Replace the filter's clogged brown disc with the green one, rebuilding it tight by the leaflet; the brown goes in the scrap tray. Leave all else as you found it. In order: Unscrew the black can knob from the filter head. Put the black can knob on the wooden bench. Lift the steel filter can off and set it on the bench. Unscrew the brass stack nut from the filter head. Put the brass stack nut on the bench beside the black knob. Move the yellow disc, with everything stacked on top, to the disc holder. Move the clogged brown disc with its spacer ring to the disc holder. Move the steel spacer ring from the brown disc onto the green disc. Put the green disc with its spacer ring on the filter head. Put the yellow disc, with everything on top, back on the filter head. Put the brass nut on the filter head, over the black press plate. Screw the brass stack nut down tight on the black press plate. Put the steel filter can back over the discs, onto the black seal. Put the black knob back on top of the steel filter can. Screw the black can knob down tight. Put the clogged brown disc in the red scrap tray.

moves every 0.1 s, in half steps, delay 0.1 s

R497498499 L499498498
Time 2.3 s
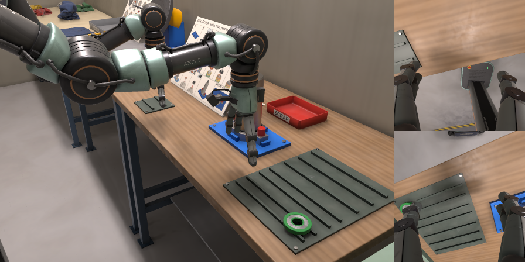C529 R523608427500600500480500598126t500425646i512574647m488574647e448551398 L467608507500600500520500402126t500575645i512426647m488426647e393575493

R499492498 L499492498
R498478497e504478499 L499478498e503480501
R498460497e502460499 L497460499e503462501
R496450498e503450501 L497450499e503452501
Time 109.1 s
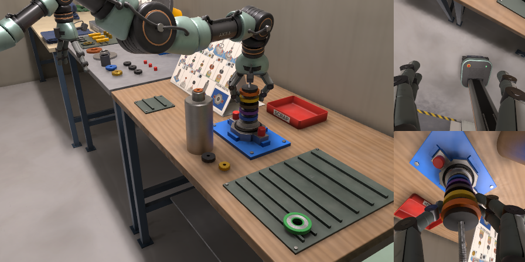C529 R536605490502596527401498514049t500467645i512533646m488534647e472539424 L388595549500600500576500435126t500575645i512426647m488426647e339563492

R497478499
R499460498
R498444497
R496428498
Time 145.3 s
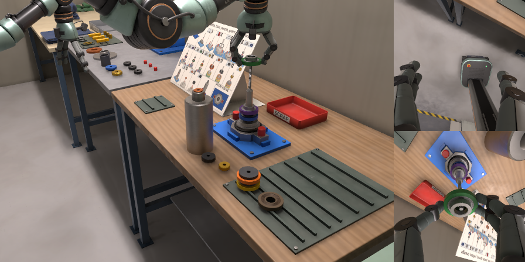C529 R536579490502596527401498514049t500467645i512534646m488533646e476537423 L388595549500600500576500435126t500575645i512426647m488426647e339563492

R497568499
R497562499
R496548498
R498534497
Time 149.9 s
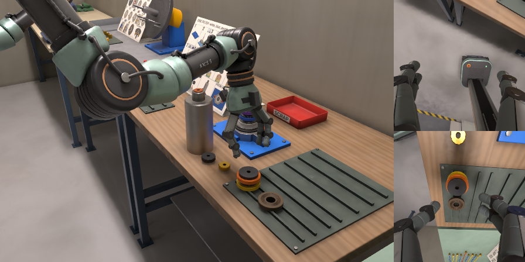C529 R527611426514597479583500556066t500458645i512540647m488541647e463553382 L388595548500600500576500435126t500575645i512426647m488426647e339563492

R497558495497510495500
R499536498
R497516499
hold
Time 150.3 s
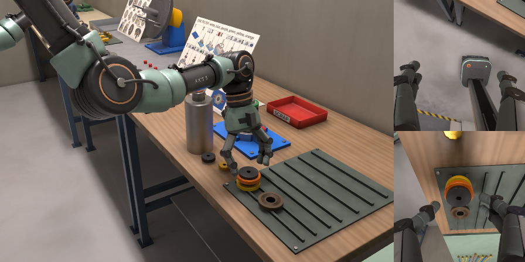C529 R527622425515596475587499550066t500458645i512540647m488541647e459556386 L389595549500600500576500435126t500575645i512426647m488426647e339563492

hold
hold
R497506499
R497516499
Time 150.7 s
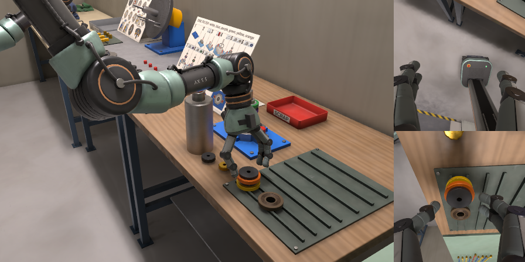C529 R527622425516596476586499550066t500458645i512540647m488541647e459556386 L388595548500600500576500435126t500575645i512426647m488426647e339563492

R497524499
R497526499
R497528499
R497530499
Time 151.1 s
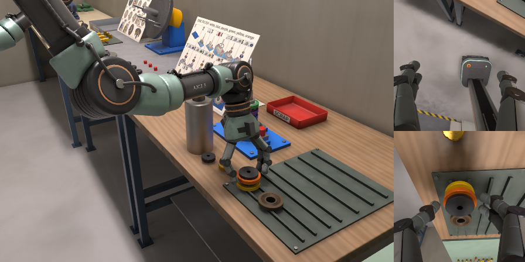C529 R527628425515596475586499550066t500458645i512540647m488541647e458556388 L388595549500600500576500435126t500575645i512426647m488426647e339563492

R498526501502500499500
R497520499
hold
R499502498
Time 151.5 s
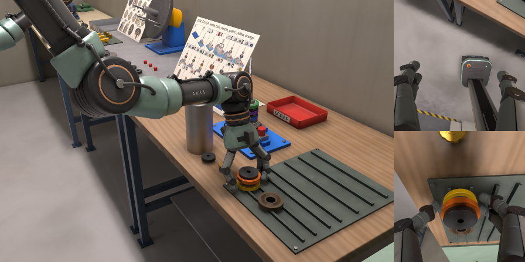C529 R527633425516596476586498550066t500458645i512540646m488541647e458557390 L388595549500600500576500435126t500575645i512426647m488426647e339563492

hold
hold
Rt500504500i500496500m500496500
Rt500512500i500488500m500488500
Rt500512500m500488500
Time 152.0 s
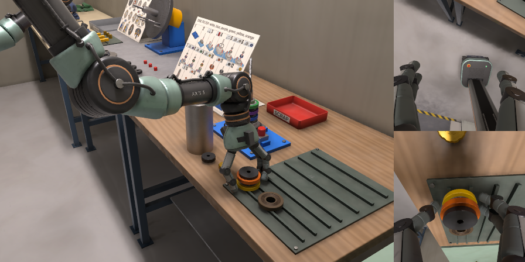C529 R527633425516596476586498550065t500459645i512540646m488541647e458557390 L388595549500600500576500435126t500575645i512426647m488426647e339563492

Rt500511500i500488500m500488500
R495500496t500504499i500499500m500497499
Rt500513497i500493499m500490498
Rt500522493i500485496m500483495
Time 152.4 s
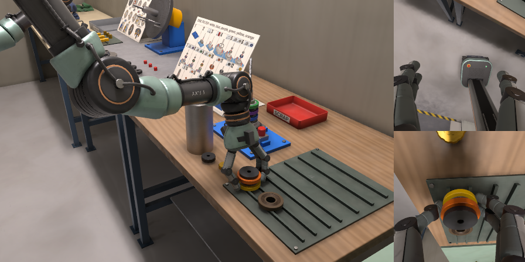C529 R527633425516596476586498550052t500466646i512534647m488534647e458557390 L388595549500600500576500435126t500575645i512426647m488426647e339563492

Rt500523493i500482496m500481495
Rt500525493i500481496m500478495
R496492498
R496482498
R500460500
R500442500
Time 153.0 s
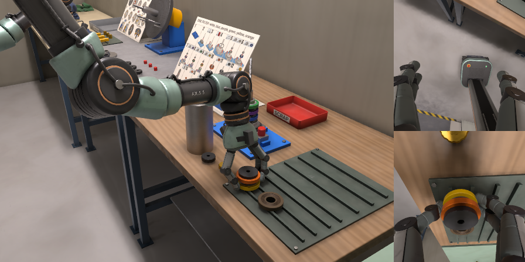C529 R527632425516596476586498550049t500467645i512533646m488534647e458557389 L389595549500600500576500435126t500575645i512426647m488426647e339563492

R498424501500498500500
R499412503499494503500
R501406512502484506500
R503408522501472509500
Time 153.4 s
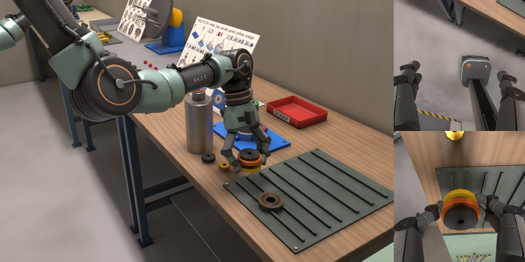C529 R527618425516596477585499552049t500467645i512533646m488534647e460555384 L388595548500600500576500435126t500575645i512426647m488426647e339563492

R503416532501458512500
R503426539502446513500
R505436543505442514500
R503440544505440514500
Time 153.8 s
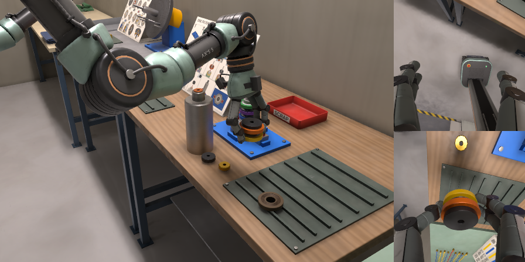C529 R528601432514597482567504574049t500467645i512533646m488534647e465552384 L389595549500600500576500435126t500575645i512426647m488426647e339563492

R503442544505440511500
R504442545507438510500
R505442543506438508500
R503442544505438507500
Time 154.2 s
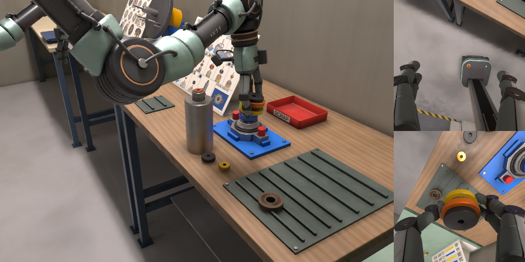C529 R529589441511599492527505596049t500467645i512533646m488534647e470549389 L389595549500600500576500435126t500575645i512426647m488426647e339563492

R503444547506438505500
R503446547508438504500
R504452548508438502500
R505458550507438500500
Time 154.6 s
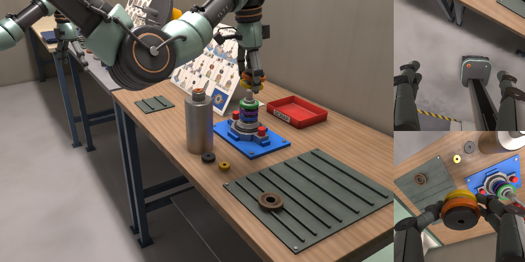C529 R531577452509600501481500598049t500467645i512533646m488534647e474546396 L389595549500600500576500435126t500575645i512426647m488426647e339563492

R507464556509436499500
R505470560509438499500
R505478564509438496500
R506482566510438493500
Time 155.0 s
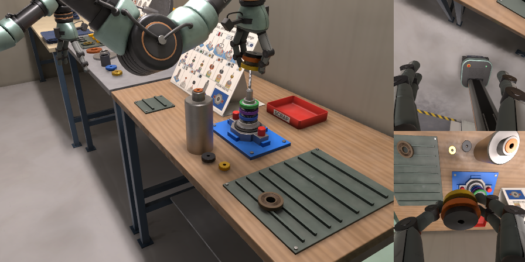C529 R533571464506599511440495580049t500467645i512533646m488534647e476542406 L389595549500600500576500435126t500575645i512426647m488426647e339563492

R508486568510440490500
R506490569510440490500
R504492563509446492500
R506492554509452492500
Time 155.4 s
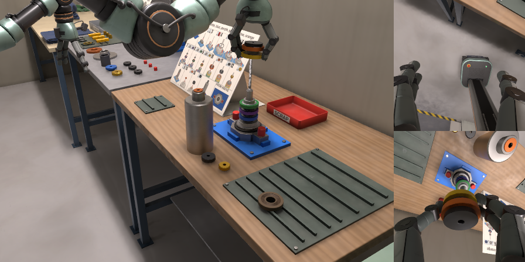C529 R535568479504598520411495545049t500467645i512533646m488534647e477539417 L389595549500600500576500435126t500575645i512426647m488426647e339563492

R504494541509462492500
R501498530505472494500
R499504516504484495500
R497506507
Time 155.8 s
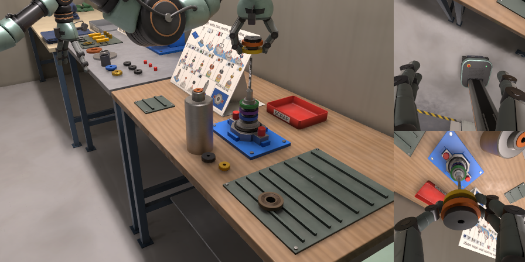C529 R536568489502597525402498517049t500467645i512533646m488534647e477535423 L388595549500600500576500435126t500575645i512426647m488426647e339563492

R497504499
R499498498500500500500
hold
hold
